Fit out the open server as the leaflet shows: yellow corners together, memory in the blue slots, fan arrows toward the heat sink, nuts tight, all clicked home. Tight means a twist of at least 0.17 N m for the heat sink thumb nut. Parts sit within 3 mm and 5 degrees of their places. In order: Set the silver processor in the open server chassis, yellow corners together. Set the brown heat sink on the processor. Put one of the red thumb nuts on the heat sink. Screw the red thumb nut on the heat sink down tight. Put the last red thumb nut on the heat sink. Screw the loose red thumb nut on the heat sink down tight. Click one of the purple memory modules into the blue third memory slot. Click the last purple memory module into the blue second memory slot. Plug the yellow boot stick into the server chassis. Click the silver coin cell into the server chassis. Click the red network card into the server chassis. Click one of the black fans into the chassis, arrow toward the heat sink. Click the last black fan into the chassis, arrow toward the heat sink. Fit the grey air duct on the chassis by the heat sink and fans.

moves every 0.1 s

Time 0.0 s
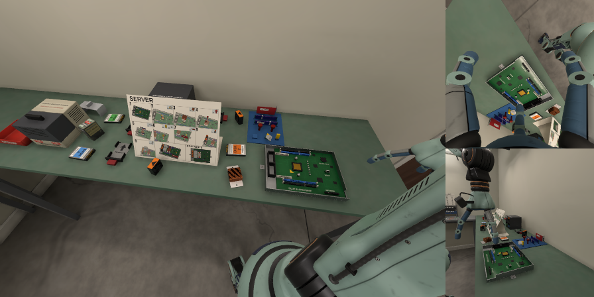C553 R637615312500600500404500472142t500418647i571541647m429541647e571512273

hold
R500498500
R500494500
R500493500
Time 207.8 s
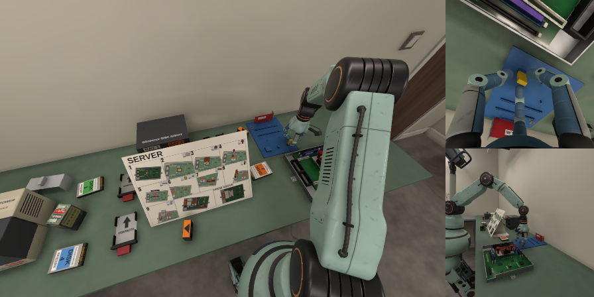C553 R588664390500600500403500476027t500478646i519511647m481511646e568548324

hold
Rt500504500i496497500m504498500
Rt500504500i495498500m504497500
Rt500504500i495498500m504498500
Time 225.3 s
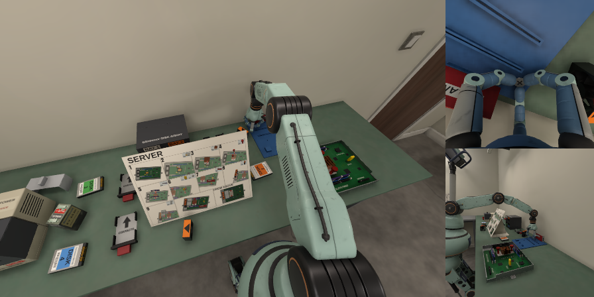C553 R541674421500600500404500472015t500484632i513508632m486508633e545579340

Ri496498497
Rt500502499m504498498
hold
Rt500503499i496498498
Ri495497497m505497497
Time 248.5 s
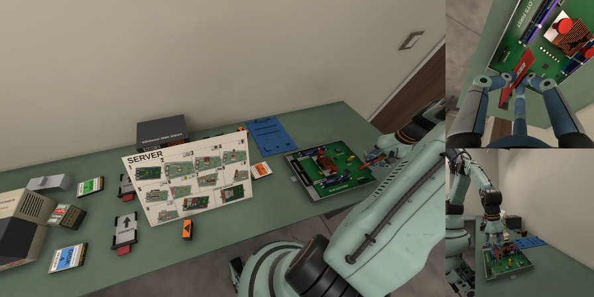C553 R652645346497600507465493594001t500486645i504504645m495504643e597535297

R515530480502505501500
R506526493
R500515500
hold
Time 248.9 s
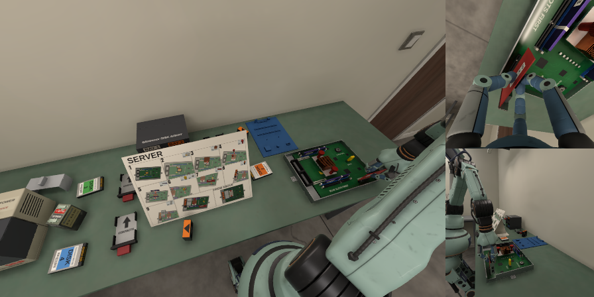C553 R657656339496600509471490595001t500486645i504504645m495504643e603539296

hold
hold
R500500500
R500502500500500499500
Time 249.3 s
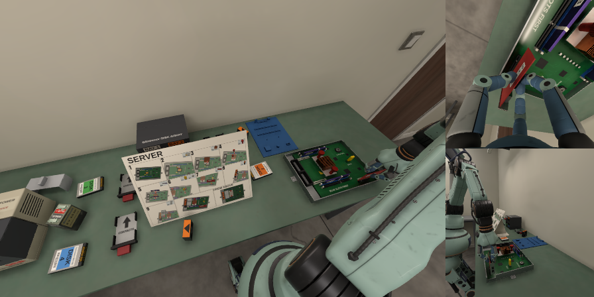C553 R657657339496600509471490595001t500486645i504504645m495504643e603539296

R500503500
R499504500499499499500
R499504500499499498500
R500504500
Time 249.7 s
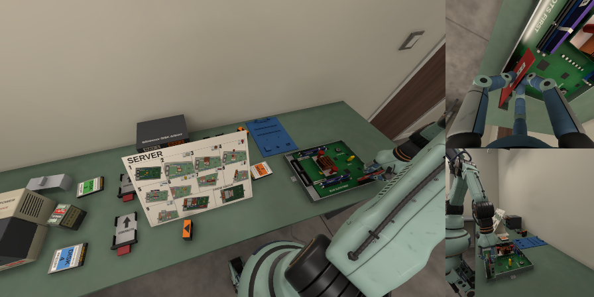C553 R657658339499600508470492595001t500486645i504504645m495504643e603539297

R500503500
hold
R500502500
R500503500
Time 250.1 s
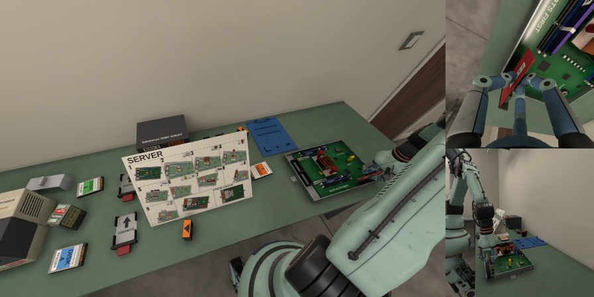C553 R657660339499600508470492595001t500486645i504504645m495504643e603540297

R500503500
R500503500
R500504500
hold
R500500500
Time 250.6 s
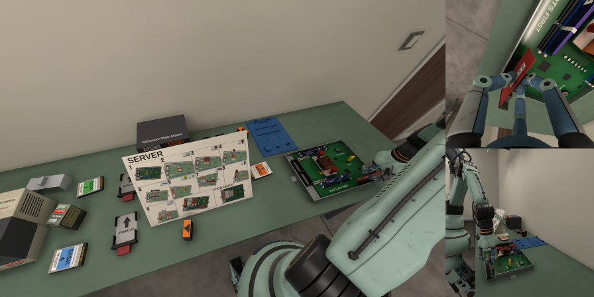C553 R657660339499600508470492595001t500486645i504504645m495504643e603540298

hold
hold
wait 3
R500503500
R500505500
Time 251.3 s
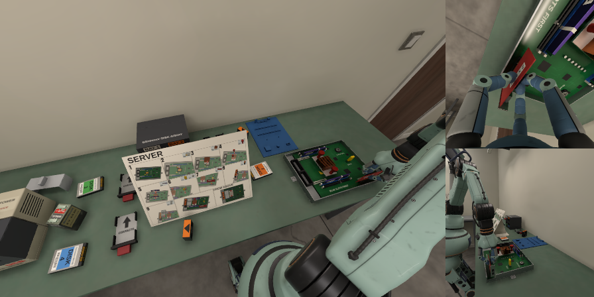C553 R657660339499600508470492595001t500486645i504504645m495504643e603540298

R500507500
R500509499m535478460
R499511499
R499512500t500534474i463476454m535478460
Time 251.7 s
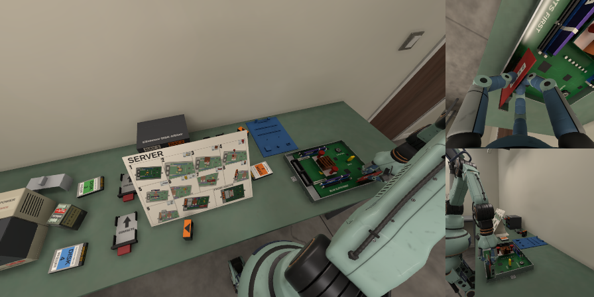C553 R657661339499600508470492595001t500487644i504505645m495505643e604541298

R500514500
R501515499
R501515499
hold
